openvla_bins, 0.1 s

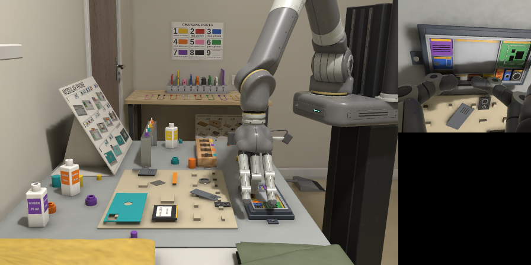R 136 151 1046, -1 99 14, 3 14 -99, 21, tips 0 -23 158, 30 121 160, 0 21 160, -30 124 157. Camera 407, 2 -97 -23

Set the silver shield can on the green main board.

128 127 128 128 128 128 36 128 128 128 128 129 127 128 128 128 128 128 128
